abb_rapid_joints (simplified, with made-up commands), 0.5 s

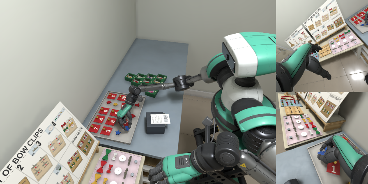R joints 48 24 -38 82 65 -65 3, 571 -38 71, -23 36 -91, 84 54 0, 6, tips 15 31 125, 16 60 126, 6 44 67, -10 41 60, -22 40 55. L joints 92 107 -51 129 98 -81 25, 365 380 360, -1 0 -100, -100 1 1, 96, tips 15 12 123, 21 -106 124, 4 -106 125, -13 -107 122, -28 -104 102. Torso joints 230. Base. Camera 446 653 928, 6 -76 -64, -100 -8 0
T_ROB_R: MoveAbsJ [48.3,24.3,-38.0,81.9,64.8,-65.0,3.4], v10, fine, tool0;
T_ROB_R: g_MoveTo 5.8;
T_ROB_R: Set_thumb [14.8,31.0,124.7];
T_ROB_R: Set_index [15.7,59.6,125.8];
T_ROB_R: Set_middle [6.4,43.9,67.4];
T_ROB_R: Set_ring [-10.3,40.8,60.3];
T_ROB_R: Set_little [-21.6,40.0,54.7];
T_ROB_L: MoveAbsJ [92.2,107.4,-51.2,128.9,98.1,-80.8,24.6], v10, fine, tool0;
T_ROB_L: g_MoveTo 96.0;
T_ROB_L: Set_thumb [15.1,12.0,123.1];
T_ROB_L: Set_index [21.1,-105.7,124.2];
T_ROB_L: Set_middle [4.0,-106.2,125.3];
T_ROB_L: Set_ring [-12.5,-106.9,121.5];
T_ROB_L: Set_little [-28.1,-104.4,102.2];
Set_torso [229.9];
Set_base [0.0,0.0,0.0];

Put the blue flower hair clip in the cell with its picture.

T_ROB_R: MoveAbsJ [36.8,40.7,-27.2,96.5,66.1,-63.4,13.2], v300, fine, tool0;
T_ROB_R: g_MoveTo 0.0;
T_ROB_R: Set_thumb [15.1,37.4,123.0];
T_ROB_R: Set_index [16.5,53.7,124.0];
T_ROB_R: Set_middle [6.3,43.9,67.5];
T_ROB_R: Set_ring [-10.6,41.0,60.4];
T_ROB_R: Set_little [-21.3,39.8,54.8];
